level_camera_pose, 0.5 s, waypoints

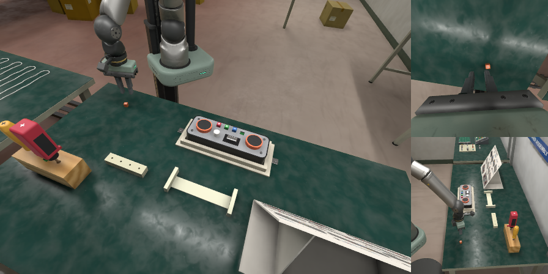R -285 466 630, 0 100 0, -100 0 8, 23. Base. Camera 550, 5 76 65, 100 -6 0
R429617408500600500400500508023 B500500500

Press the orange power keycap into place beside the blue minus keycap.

R422627410500600500400500505023
